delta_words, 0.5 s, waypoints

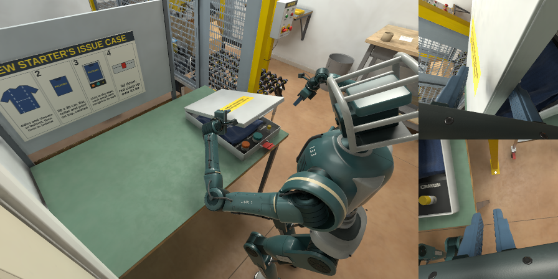R 517 724 1044, -25 94 23, 67 0 74, 16. L 110 703 876, 44 34 83, 4 91 -40, 55. Base. Camera 907, 1 70 71, 100 -2 0

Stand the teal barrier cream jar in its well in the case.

R right 0 L right 20 down 49 near 19 tipnear 1 cw 4 tipleft 13 close 1
